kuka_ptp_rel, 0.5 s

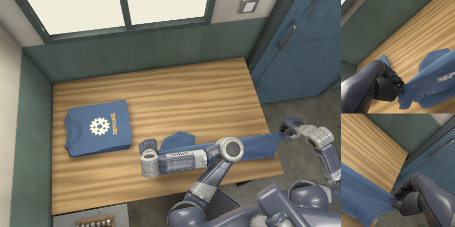R joints 83 67 -57 124 69 -101 25, 380 -324 217, -7 0 -100, 100 0 -7, 0, tips 15 38 124, 21 53 126, 3 52 126, -13 47 122, -28 49 109. L joints -40 98 76 128 -72 -95 -86, 378 287 217, -8 0 -100, -100 0 8, 0, tips 15 -39 125, 22 -51 126, 4 -50 126, -13 -47 122, -28 -49 109. Torso joints 509. Base. Camera 103 273 1314, 38 -8 -92, -16 -99 2

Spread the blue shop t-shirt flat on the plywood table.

R: PTP_REL {A1 -6.68, A2 -0.64, A3 -5.92, A4 -9.28, A5 -5.44, A6 2.87, A7 -1.17}
L: PTP_REL {A1 0.91, A2 -4.75, A3 6.29, A4 -9.64, A5 3.27, A6 5.11, A7 7.93}
